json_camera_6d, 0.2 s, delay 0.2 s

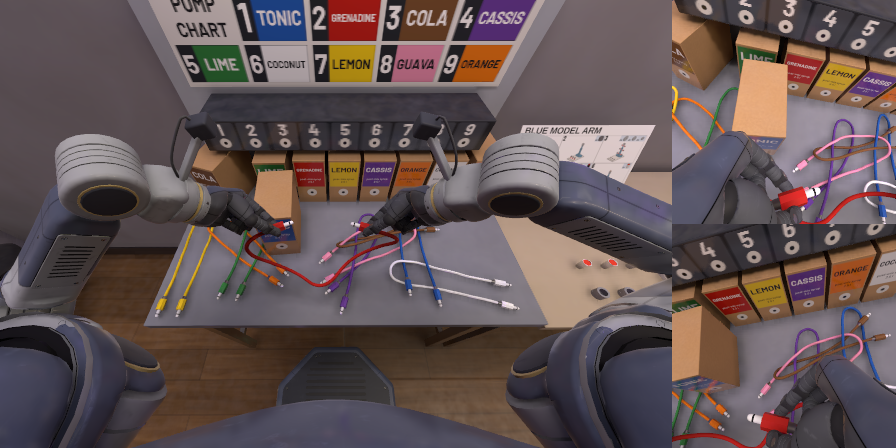R 66 5 436, -72 52 46, 29 -38 88, 6, tips 14 31 124, 16 57 126, 7 45 63, -10 43 56, -22 42 51. L -118 5 435, 71 52 47, 30 38 -87, 6, tips 15 -30 124, 16 -57 125, 7 -45 62, -10 -43 55, -22 -42 50. Base. Head 0 55. Camera 1442, 0 -57 -82
{"right": {"position": [0.066, 0.005, 0.436], "rotation": [-0.635, -0.763, -0.119, 0.290, -0.379, 0.879], "gripper": 0.006, "thumb": [0.014, 0.031, 0.124], "index": [0.016, 0.057, 0.126], "middle": [0.007, 0.045, 0.063], "ring": [-0.010, 0.043, 0.056], "little": [-0.022, 0.042, 0.051]}, "left": {"position": [-0.118, 0.005, 0.435], "rotation": [0.634, -0.765, -0.113, 0.302, 0.379, -0.875], "gripper": 0.006, "thumb": [0.015, -0.030, 0.124], "index": [0.016, -0.057, 0.125], "middle": [0.007, -0.045, 0.062], "ring": [-0.010, -0.043, 0.055], "little": [-0.022, -0.042, 0.050]}, "base": [0.000, 0.000, 0.000], "head": [0.000, 0.960]}

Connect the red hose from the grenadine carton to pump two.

{"right": {"position": [0.069, 0.005, 0.436], "rotation": [-0.634, -0.764, -0.121, 0.289, -0.379, 0.879], "gripper": 0.000, "thumb": [0.017, 0.050, 0.118], "index": [0.019, 0.037, 0.118], "middle": [0.007, 0.045, 0.063], "ring": [-0.010, 0.043, 0.056], "little": [-0.021, 0.041, 0.051]}, "left": {"position": [-0.115, 0.005, 0.435], "rotation": [0.635, -0.764, -0.111, 0.304, 0.380, -0.874], "gripper": 0.000, "thumb": [0.017, -0.048, 0.119], "index": [0.019, -0.040, 0.118], "middle": [0.007, -0.045, 0.062], "ring": [-0.010, -0.042, 0.056], "little": [-0.022, -0.042, 0.050]}, "base": [0.000, 0.027, 0.002], "head": [0.001, 0.958]}
